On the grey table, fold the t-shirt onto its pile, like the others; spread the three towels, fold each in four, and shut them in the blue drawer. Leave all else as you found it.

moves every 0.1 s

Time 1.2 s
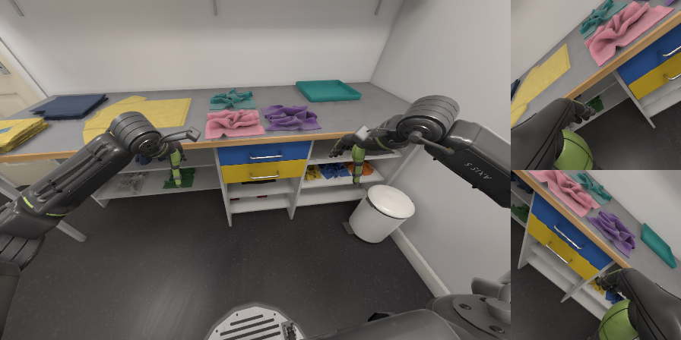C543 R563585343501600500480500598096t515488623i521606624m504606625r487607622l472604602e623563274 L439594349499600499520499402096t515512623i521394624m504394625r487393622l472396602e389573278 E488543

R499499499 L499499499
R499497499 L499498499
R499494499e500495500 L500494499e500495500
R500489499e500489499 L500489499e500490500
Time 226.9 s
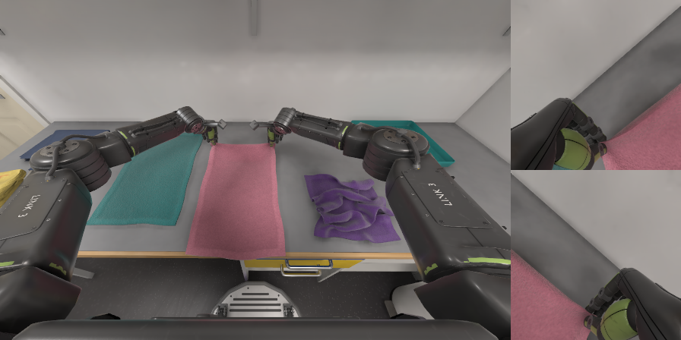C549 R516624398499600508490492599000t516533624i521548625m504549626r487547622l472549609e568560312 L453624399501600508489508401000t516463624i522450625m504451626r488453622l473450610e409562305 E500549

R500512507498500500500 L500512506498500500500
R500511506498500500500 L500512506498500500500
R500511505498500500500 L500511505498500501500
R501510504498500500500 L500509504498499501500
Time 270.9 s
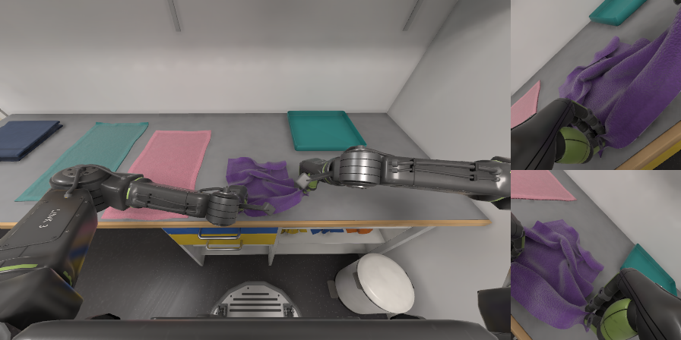C548 R536610327499600500474500597000t517535623i522548625m504545624r487547622l472549610e617553282 L486633321500600501492501400000t518453623i526440625m505443625r487447622l472444609e408575302 E500549

Li496523490
Li493521491
Lt504462475i495522490
Lt506463475i499524489
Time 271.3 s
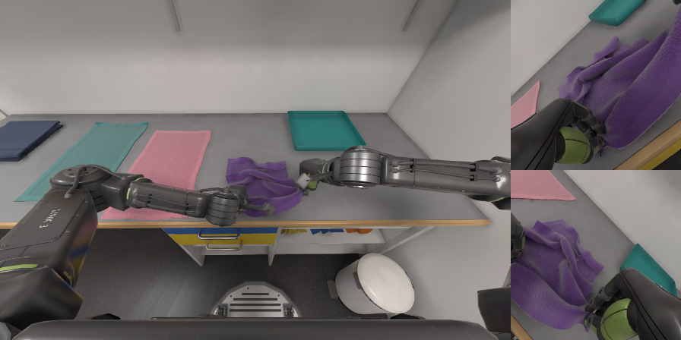C548 R536610327499600500474500597000t517535623i522548625m504545624r487547622l472549610e616552282 L486633321500600501492501400000t519453623i527440625m505443625r487447622l472444609e407575303 E500549

Li496523490l500501500
L498498498
L496492500e497492501
L495485501i489518492r500501500e495489501
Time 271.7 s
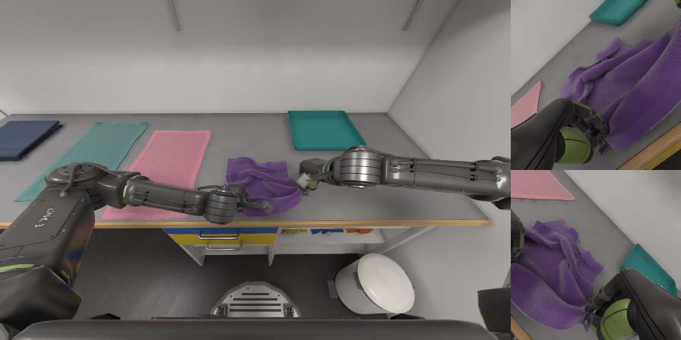C549 R536610327499600500474500597000t517535623i522548625m504545624r487547622l472549610e616552281 L485631321500600500492500400000t518452623i531443624m505444625r487447622l472445609e407574302 E500549

L494481502t503463475e493488500
L492478503500501500500i491519491e492485499
L491477503500502500500i496523490e490484498
L491476504500503500500e487485496
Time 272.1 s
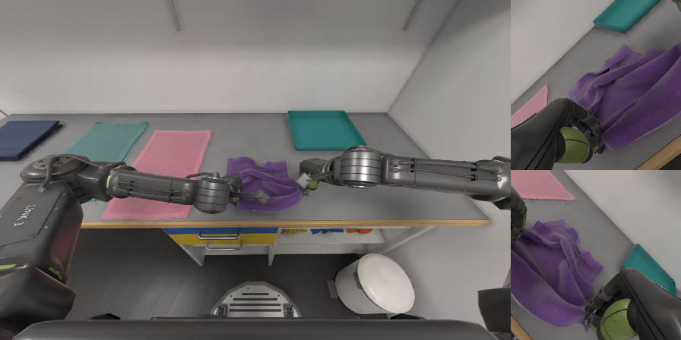C549 R536610327499600500474500597000t517535623i522548625m504545624r487547622l472549610e617552281 L482622323500600500490500401000t515450622i520438626m504444625r487447622l472445609e403567302 E500549

L490477505500504500500e486485494
L490478505500505500500e486485493
L491480505500505500500e486486493
L492482505500504500500i502526488e488487494
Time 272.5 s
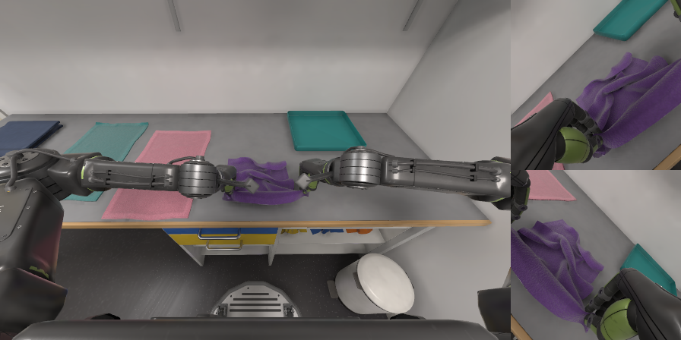C549 R536610327499600500474500597000t517535623i522548625m504545624r487547622l472549610e617553281 L478613326500600500483500401000t515450622i518437626m503444625r487447622l472445609e397562299 E500549

L492484504500504500500e491488494
L495490502i500526488
L498495501
Lm500512494
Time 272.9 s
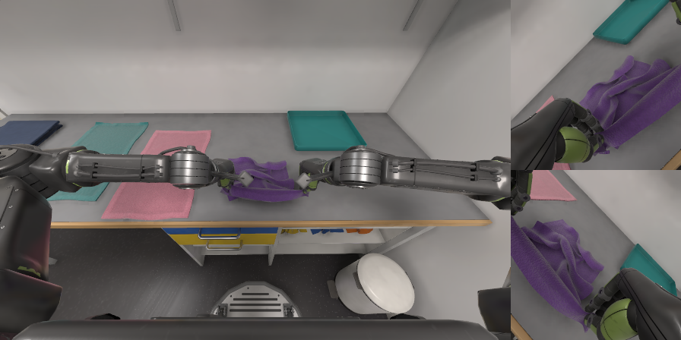C549 R536610327499600500474500597000t517535623i522548625m504545624r487547622l472549610e617552281 L476610327500600500480499402000t518449622i522437626m504446624r487447622l472445609e394558297 E500549

hold
hold
hold
R498490501501500500500 L498491501501500500500
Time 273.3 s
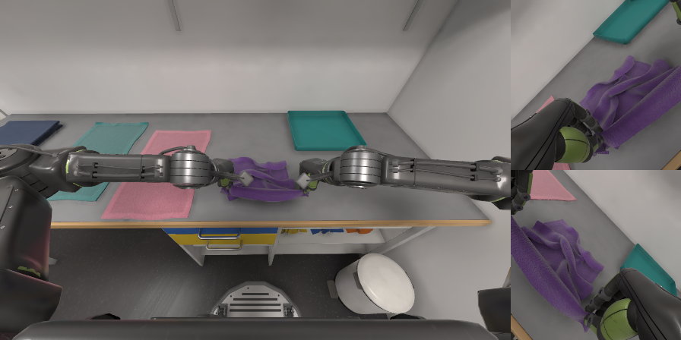C549 R536609327499600500474500597000t517535623i522548625m504545624r487547622l472549610e617552281 L476609327500600500480499402000t517449622i521437626m502446624r487447622l472445609e394558297 E500549

R497481504 L496482503502500500500
R496476505501501500500 L495476504502500499500
R496475505502501500500 L495474505502500499500
R496473505502501500500 L495473505
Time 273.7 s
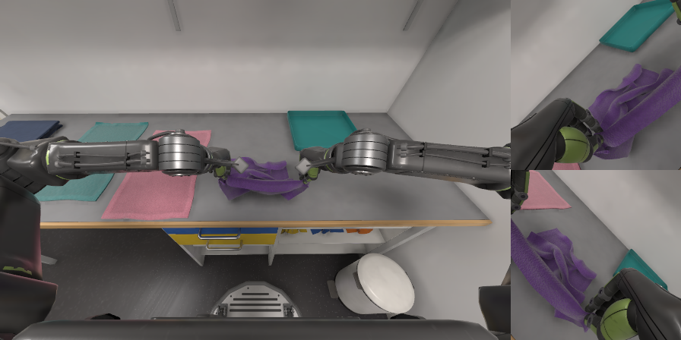C549 R535599330499600503475497597000t517535623i522548625m504545624r487547622l472549610e616549283 L474599330500600503480503402000t517449622i521437626m502446624r487447622l472445609e392554296 E500549

R496471505502501501500 L495471505502500500500
R496469505502501501500e495484503 L495469505502500500500
R496467505502501500500 L495467505502500499500
R496465504502502500500 L494465505502500499500e497482495
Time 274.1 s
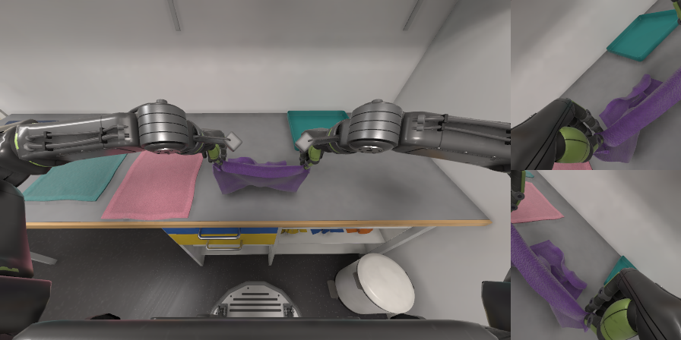C549 R533586333499600505477494597000t517535623i522548625m504545624r487547622l472549610e614542284 L472586332501600505480505402000t517449622i521437626m502446624r487447622l472445609e391547295 E500549

R495464503503502501500 L494464504503500500500e497480495
R495462503 L495462503503500500500
R495460503502500500500 L495461503502500499500
R495459503502500500500 L494459503502500499500
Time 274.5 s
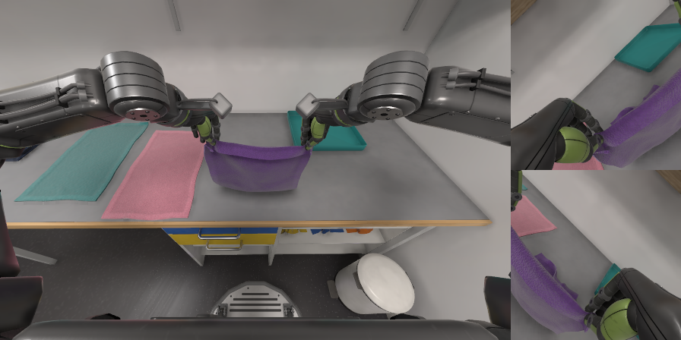C549 R531569335498600509478491597000t517535623i522548625m504545624r487547622l472549610e611535285 L470569335502600509480509402000t517449622i521437626m502446624r487447622l472445609e390539292 E500549

R495457503502500501500 L494456502502500500500
R494455502502500501500e491479501 L494455502502500500500
R494454501e489476501 L495455501
R494455501502500500500e488478501 L495455500502500500500
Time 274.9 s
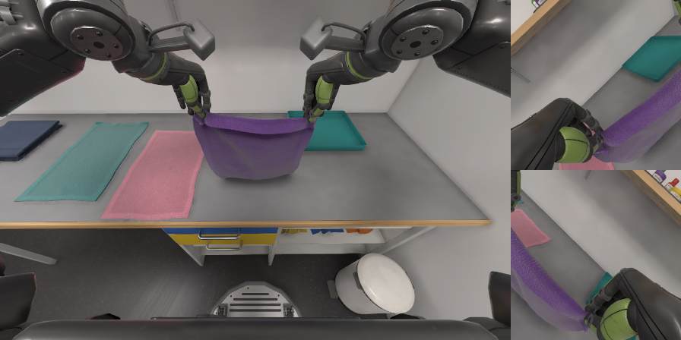C549 R529549337497599511479488597000t517535623i522549625m504545624r487547622l472549610e607526286 L467549336502599511480512403000t517449622i521437626m502446624r487447622l472445609e390532291 E500549

R495456500 L495455500
R496458498502500500500 L495457499502500499500e505481496
R496458497 L495458497e505480495
R496457492 L496457491e507479495
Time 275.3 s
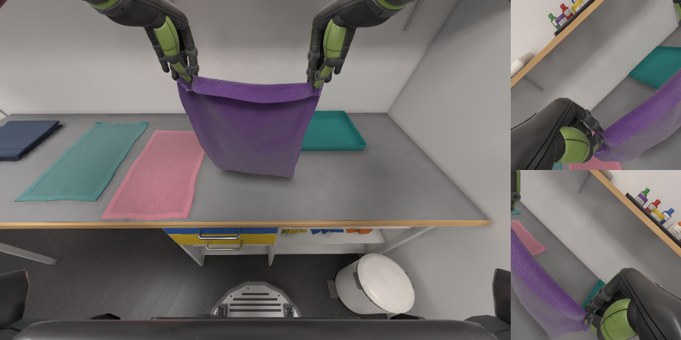C549 R527531336497599513479486597000t517535623i522549625m504545624r487547622l472549610e602517286 L465531336503599513480514403000t517449622i521437626m502446624r487447622l472445609e393523289 E500549

R497456486 L497457486
R498460482 L498460482
R498466480 L499465480
R498476480 L499475480
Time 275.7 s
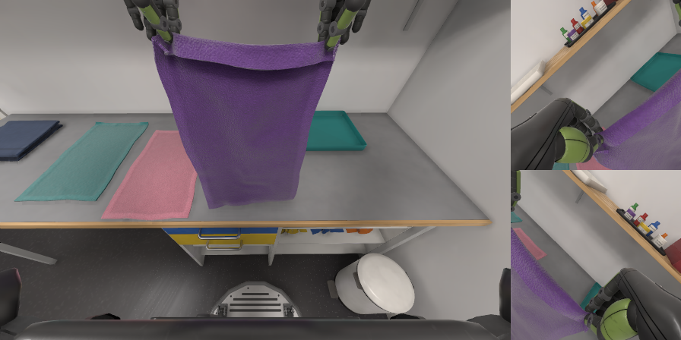C548 R526514329497599514479486597000t517535623i522549625m504545624r487547622l472549610e597509284 L464514329503599514480514403000t517449622i521437626m502446624r487447622l472445609e396514287 E500549

R499485481 L499486480e498487488
R500493481 L499494481e494488485
R500497481 L499497481e495493488
R500499481 L500498481e496496492
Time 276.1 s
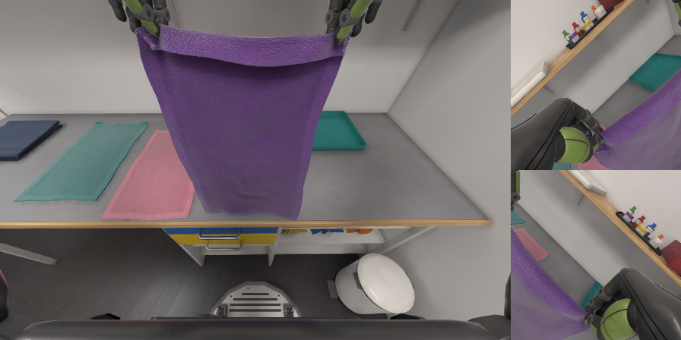C548 R526512321497599514479486597000t517535623i522549625m504545624r487547622l472549610e597506281 L464512321503599514480514403000t517449622i521437626m502446624r487447622l472445609e395510282 E500549

R500499481 L500499482e496494490
R500499482 L501499482e495492487
R501499482 L501499482e496494489
R501499483 L500499482e497497493
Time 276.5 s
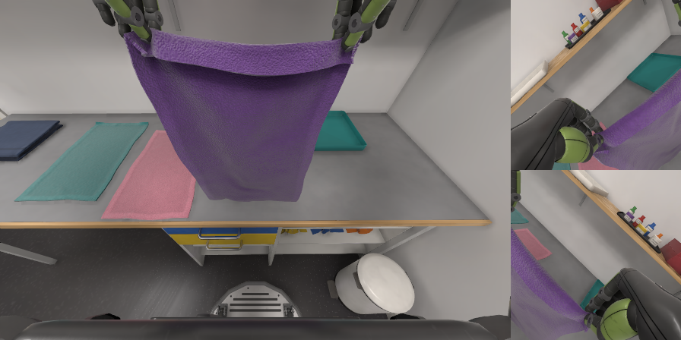C548 R526512314497599514479486597000t517535623i522549625m504545624r487547622l472549610e599505279 L464512313503599514481514403000t517449622i521437626m502446624r487447622l472445609e393507277 E500549

R501499485 L500499484e498498495
R501499490 L501499491
L501499497
hold
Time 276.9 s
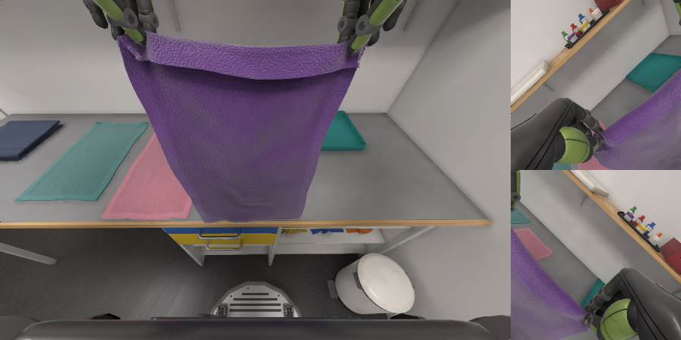C548 R526512311497599514479486597000t517535623i522549625m504545624r487547622l472549610e599504278 L464512310503599514481514403000t517449622i521437626m502446624r487447622l472445609e392506276 E500549

R500499500
hold
hold
hold
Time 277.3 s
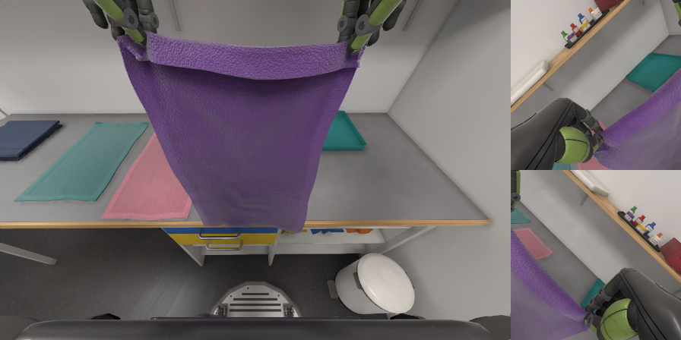C548 R526512311497599514479486597000t517535623i522549625m504545624r487547622l472549610e599504278 L464512310503599514480514403000t517449622i521437626m502446624r487447622l472445609e392506276 E500549

hold
hold
hold
hold
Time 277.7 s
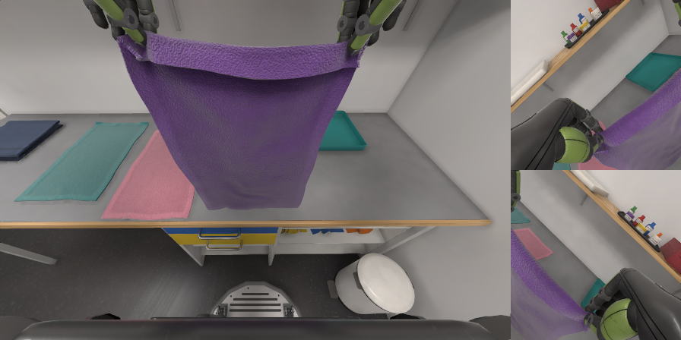C548 R526512311497599514479486597000t517535623i522549625m504545624r487547622l472549610e599504278 L464512310503599514480514403000t517449622i521437626m502446624r487447622l472445609e392506276 E500549

hold
hold
hold
hold
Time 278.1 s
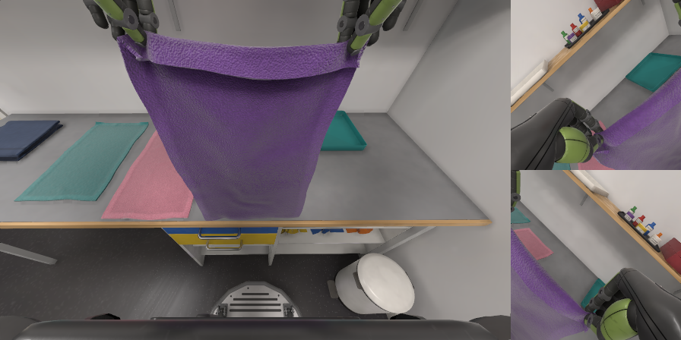C548 R526512311497599514479486597000t517535623i522549625m504545624r487547622l472549610e599504278 L464512310503599514480514403000t517449622i521437626m502446624r487447622l472445609e392506276 E500549

hold
hold
hold
hold
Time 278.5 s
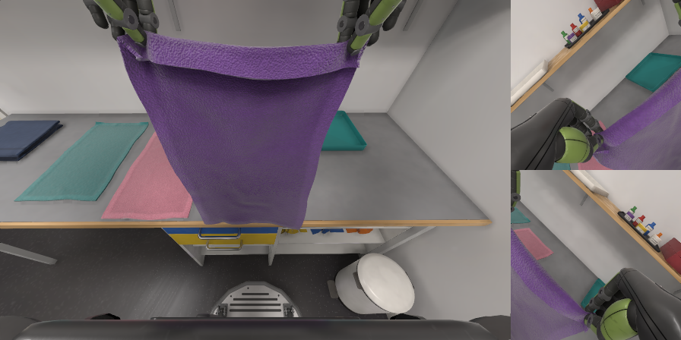C548 R526512311497599514479486597000t517535623i522549625m504545624r487547622l472549610e599504278 L464512310503599514480514403000t517449622i521437626m502446624r487447622l472445609e392506276 E500549

hold
hold
hold
hold
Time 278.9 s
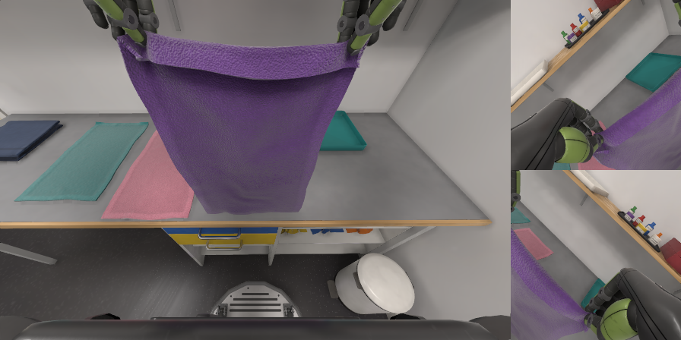C548 R526512311497599514479486597000t517535623i522549625m504545624r487547622l472549610e599504278 L464512310503599514480514403000t517449622i521437626m502446624r487447622l472445609e392506276 E500549

hold
hold
hold
hold
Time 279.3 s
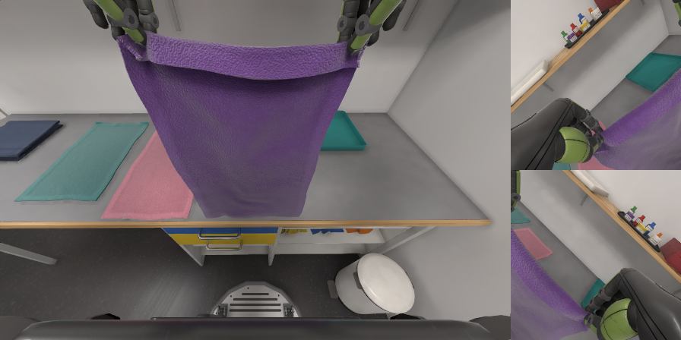C548 R526512311497599514479486597000t517535623i522549625m504545624r487547622l472549610e599504278 L464512310503599514480514403000t517449622i521437626m502446624r487447622l472445609e392506276 E500549

hold
hold
hold
hold
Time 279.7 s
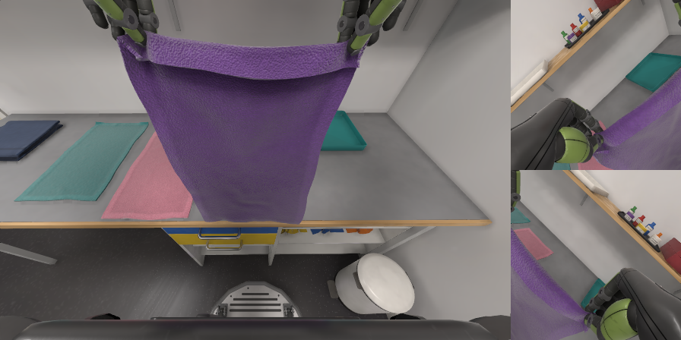C548 R526512311497599514479486597000t517535623i522549625m504545624r487547622l472549610e599504278 L464512310503599514480514403000t517449622i521437626m502446624r487447622l472445609e392506276 E500549

hold
hold
hold
hold
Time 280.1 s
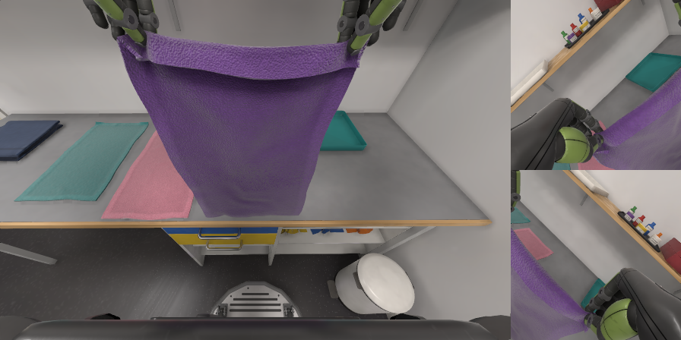C548 R526512311497599514479486597000t517535623i522549625m504545624r487547622l472549610e599504278 L464512310503599514480514403000t517449622i521437626m502446624r487447622l472445609e392506276 E500549

hold
hold
hold
hold
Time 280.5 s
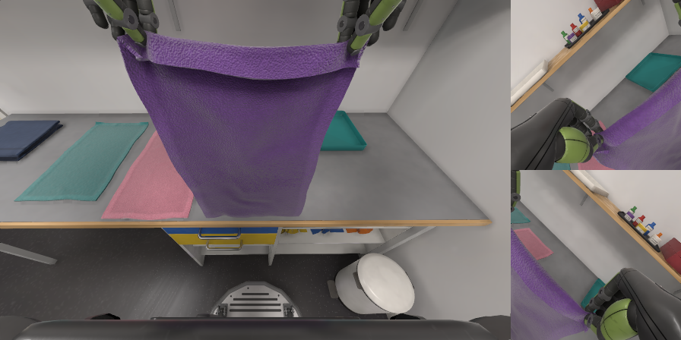C548 R526512311497599514479486597000t517535623i522549625m504545624r487547622l472549610e599504278 L464512310503599514480514403000t517449622i521437626m502446624r487447622l472445609e392506276 E500549

hold
hold
hold
hold
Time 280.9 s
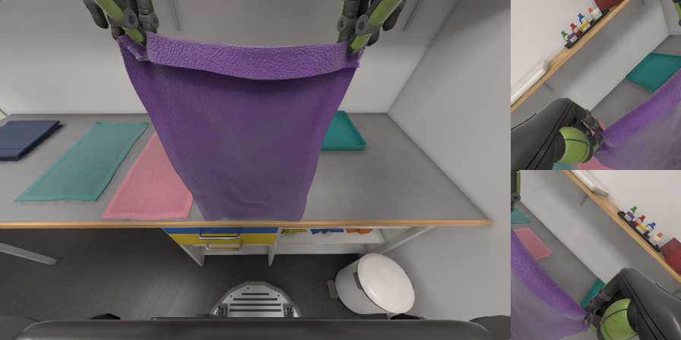C548 R526512311497599514479486597000t517535623i522549625m504545624r487547622l472549610e599504278 L464512310503599514480514403000t517449622i521437626m502446624r487447622l472445609e392506276 E500549

hold
hold
hold
hold
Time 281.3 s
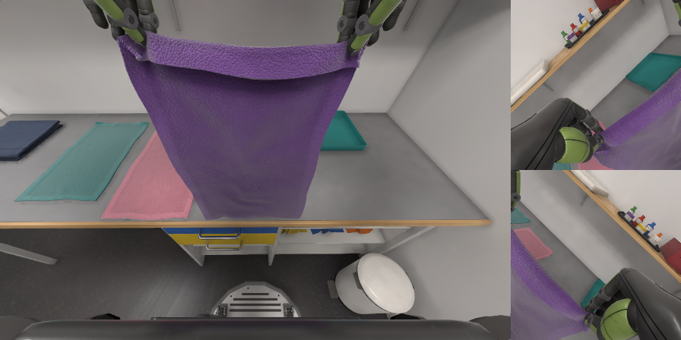C548 R526512311497599514479486597000t517535623i522549625m504545624r487547622l472549610e599504278 L464512310503599514480514403000t517449622i521437626m502446624r487447622l472445609e392506276 E500549

hold
hold
hold
hold
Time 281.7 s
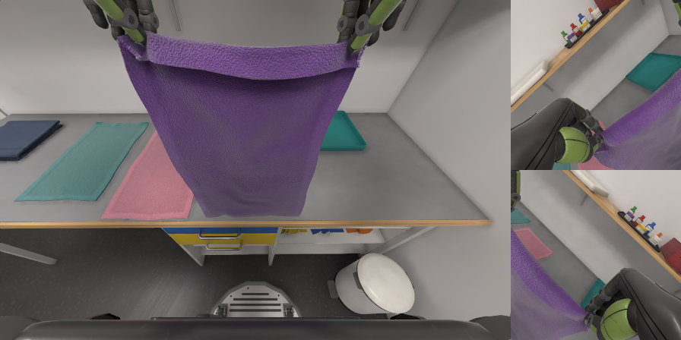C548 R526512311497599514479486597000t517535623i522549625m504545624r487547622l472549610e599504278 L464512310503599514480514403000t517449622i521437626m502446624r487447622l472445609e392506276 E500549

R500502495 L500501495
R501505491 L499504491
R501506489 L499506489
R501507490 L500507490
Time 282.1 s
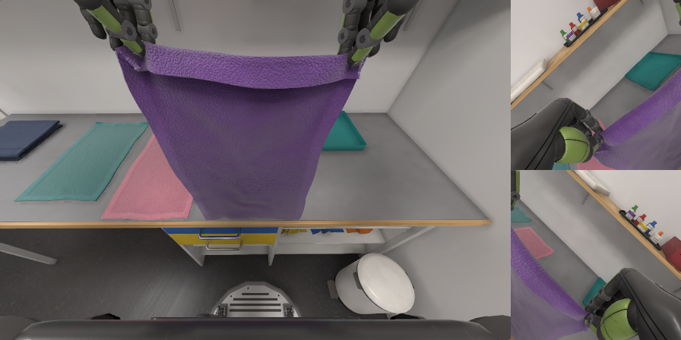C548 R526514307497599514479486597000t517535623i522549625m504545624r487547622l472549610e600505277 L464514307503599514480514403000t517449622i521437626m502446624r487447622l472445609e391507275 E500549

R501508493 L500509493
R500509496 L500510496
R500511498 L500511498
R500514500e505504498 L500513500
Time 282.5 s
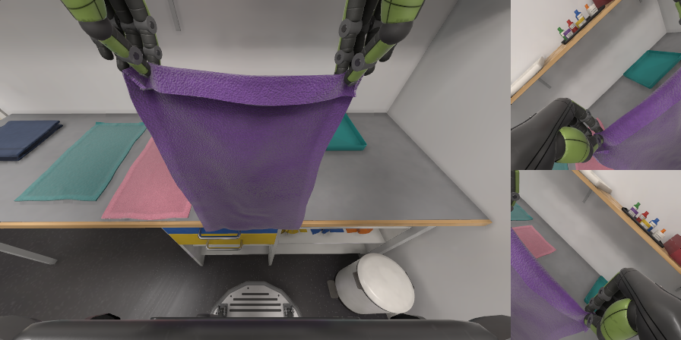C548 R526519306497599514479486597000t517535623i522549625m504545624r487547622l472549610e602506277 L464519306503599514480514403000t517449622i521437626m502446624r487447622l472445609e389509275 E500549

R500516501 L500515501
R501516502 L500516502
R500516504 L500516504
R500516507500501500500 L500517507
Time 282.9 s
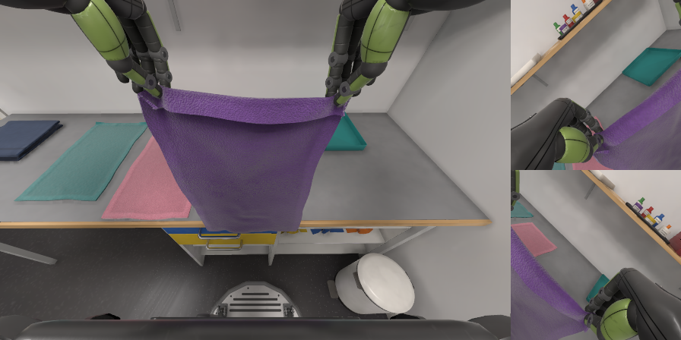C548 R526527308497599514479486597000t517535623i522549625m504545624r487547622l472549610e604509278 L464527308503599514480514403000t517449622i521437626m502446624r487447622l472445609e387512276 E500549

R500516513 L500517513500499500500
R500517519500501500500 L500517519
R500518524500502500500 L500517525500498500500e499508506
R500518527 L500517527
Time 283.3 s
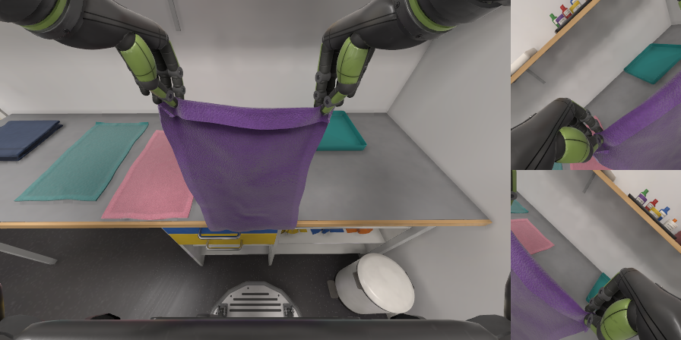C548 R526535317497599513481486597000t517535623i522549625m504545624r487547622l472549610e605514281 L464535317502599513482513402000t517449622i521437626m502446624r487447622l472445609e387517278 E500549

R500519527500501500500 L500518527500499500500
R500520526 L499521527500499500500
R500522526500501500500 L500522526
R500524526 L500524526500499500500
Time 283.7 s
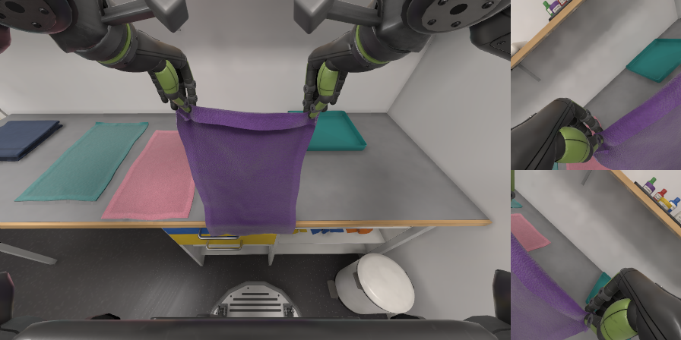C548 R526545329498599513482487598000t517535623i522549625m504545624r487547622l472549610e604520286 L464545329502599513483513402000t517449622i521437626m502446624r487447622l472445609e387522282 E500549

R500525527499500500500e500513508 L500525527
R500526528 L500526528499500500500
R500527528 L499527528
R500528528500500500500 L499527528
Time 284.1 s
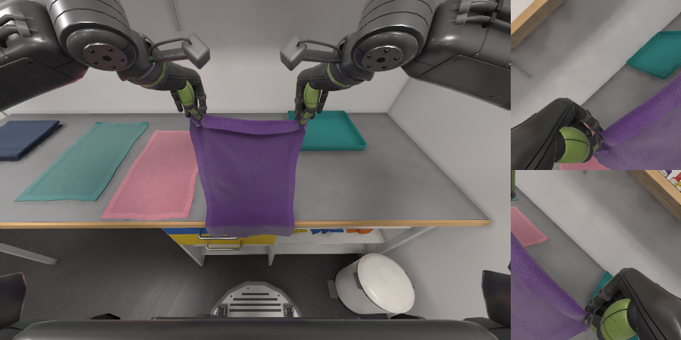C549 R526558342498599511482489598000t517535623i522549625m504545624r487547622l472549610e604526290 L464558342502599511483511402000t517449622i521437626m502446624r487447622l472445609e387529287 E500549

R500527528499500500500 L500527527500500500500e505511509
R500527527 L500527527
R500526526500501500500 L499526527499499500500
R500526526499501500500 L499526527
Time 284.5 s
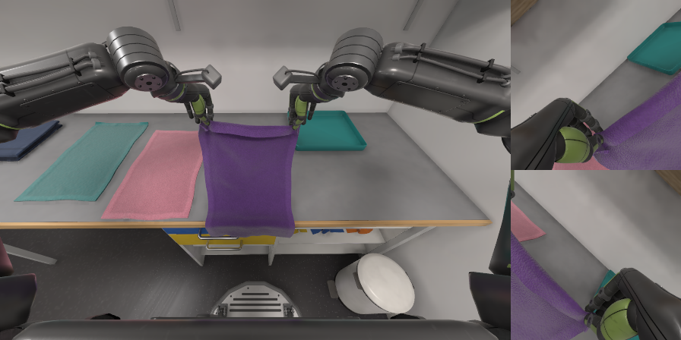C549 R526570354498600509482491598000t517535623i522549625m504545624r487547622l472549610e601533294 L464570354502600509484509402000t517449622i521437626m502446624r487447622l472445609e390535291 E500549

R499525526499501500500e491511510 L500525526499499501500
R500525526499501500500e490510510 L500524526499499501500
R500524525499501500500e490512510 L500524525499499500500
R500524525499501500500e490514510 L500524525
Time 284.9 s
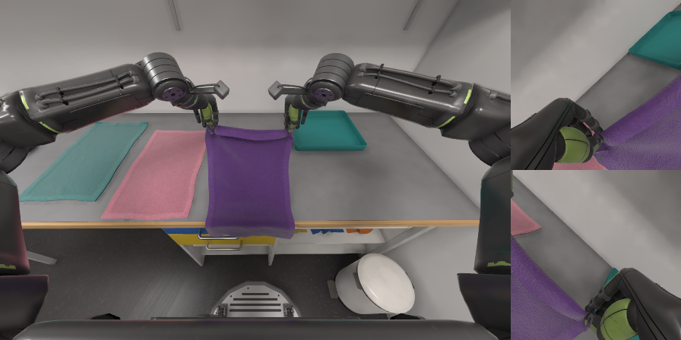C549 R525581366499600507484493598000t517535623i522549625m504545624r487547622l472549610e597538299 L464582366501600507485507401000t517449622i521437626m502446624r487447622l472445609e394540296 E500549

R500523524e490512509 L499523524500498500500
R500522523500501500500 L499522523499498500500
R500522521499502500500 L500521521
R500521520 L500521520500499500500
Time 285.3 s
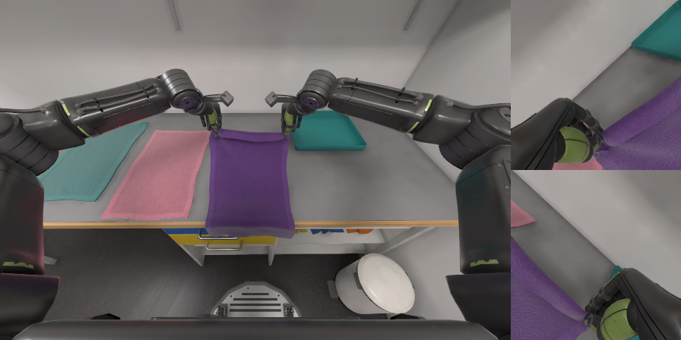C549 R525592376499600505485495599000t517535623i522549625m504545624r487547622l472549610e592543303 L464592376501600505486505401000t517449622i521437626m502446624r487447622l472445609e399545300 E500549

R500520519499501500500 L500520519499499500500
R500519518499501500500 L500519518498499500500
R500518516499501500500 L500518517499498500500
R500517515499501500500 L500517515499498501500e514507508
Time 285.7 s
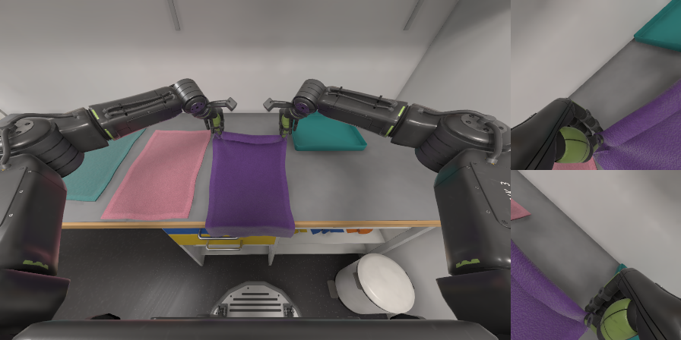C549 R525601384499600502487497599000t517535623i522549625m504545624r487547622l472549610e587549306 L464602384500600502488502401000t517449622i521437626m502446624r487447622l472445609e404550304 E500549

R500517514499502499500 L500516514e514506507
R500515514499501500500 L500515514499499500500e514507507
R500515512499501500500 L499515512498499500500
R500510511499501500500 L499511511499499500500
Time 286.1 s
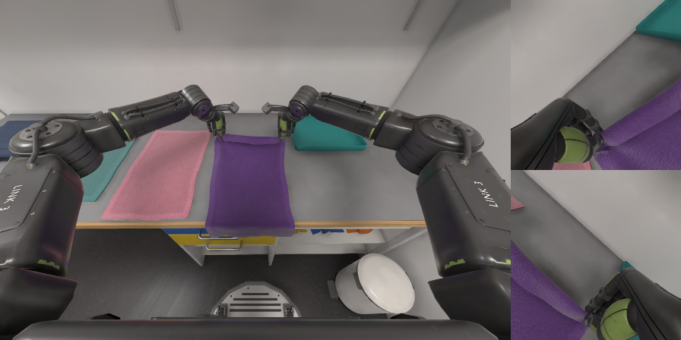C549 R525608391500600500488500599000t517535623i522549625m504545624r487547622l472549610e581553308 L464609390500600500489500401000t517449622i521437626m502446624r487447622l472445609e410553307 E500549

R500507505 L500507506
R500501501
hold
hold
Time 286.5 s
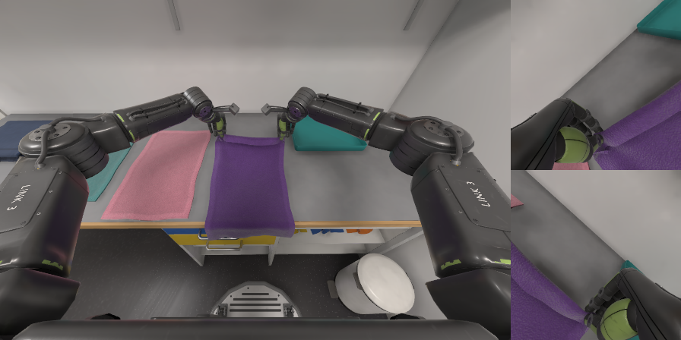C549 R525610392500600500489500599000t517535623i522549625m504545624r487547622l472549610e579554309 L464610391500600500490500401000t517449622i521437626m502446624r487447622l472445609e412554307 E500549

hold
hold
R501499499
R501499499
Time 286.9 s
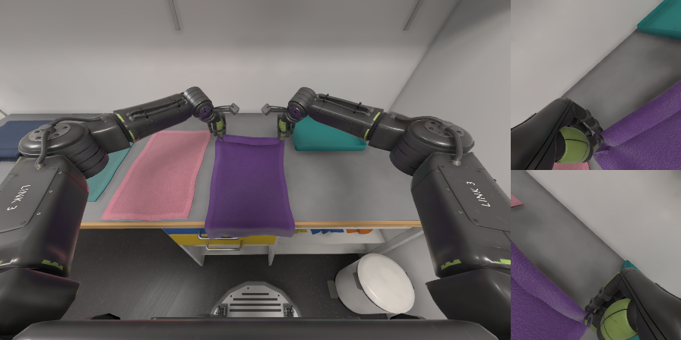C549 R525610392500600500489500599000t517535623i522549625m504545624r487547622l472549610e579554309 L463610391500600500490500401000t517449622i521437626m502446624r487447622l472445609e412554307 E500549

hold
R501499499
hold
hold
